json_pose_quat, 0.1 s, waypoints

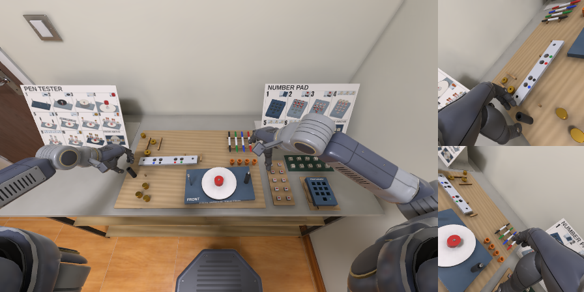R 439 -138 212, 0 0 -100, 94 34 0, 96, tips 15 -12 123, 21 106 124, 4 106 125, -13 107 122, -28 104 102. L 462 377 98, 0 1 -100, -94 34 0, 34, tips 15 -22 124, 24 -71 126, 6 -71 126, -10 -40 66, -21 -39 60. Base. Head 0 52. Camera 108 1 673, 62 0 -79, 0 -100 0
{"right": {"position": [0.439, -0.138, 0.212], "rotation": [0.000, -0.573, -0.819, 0.002], "gripper": 0.096, "thumb": [0.015, -0.012, 0.123], "index": [0.021, 0.106, 0.124], "middle": [0.004, 0.106, 0.125], "ring": [-0.013, 0.107, 0.122], "little": [-0.028, 0.104, 0.102]}, "left": {"position": [0.462, 0.377, 0.098], "rotation": [0.001, -0.575, 0.818, 0.004], "gripper": 0.034, "thumb": [0.015, -0.022, 0.124], "index": [0.024, -0.071, 0.126], "middle": [0.006, -0.071, 0.126], "ring": [-0.010, -0.040, 0.066], "little": [-0.021, -0.039, 0.060]}, "base": [0.000, 0.000, 0.000], "head": [0.000, 0.902]}

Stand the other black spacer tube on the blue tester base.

{"right": {"position": [0.439, -0.139, 0.212], "rotation": [0.002, -0.573, -0.819, -0.001]}, "left": {"position": [0.461, 0.377, 0.097], "gripper": 0.035, "thumb": [0.016, -0.022, 0.124], "ring": [-0.010, -0.040, 0.065]}, "head": [0.012, 0.908]}
